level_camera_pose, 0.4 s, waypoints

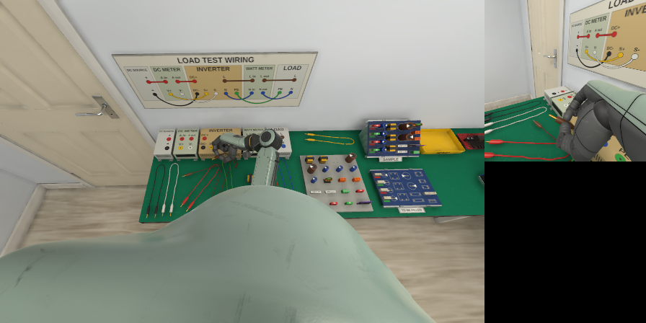R -106 732 422, -53 81 -26, -65 -18 74, 0, tips 23 45 129, 25 67 131, 8 54 75, -14 52 67. Base. Head 15 61. Camera 888, 0 88 48, 100 0 0
R473683356447581474435482574000t500500500i500500500m500500500r500500500 B500500500 E500500

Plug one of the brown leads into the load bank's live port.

R489666361441575472435476572000t504522487i505480486r500501500 E501500
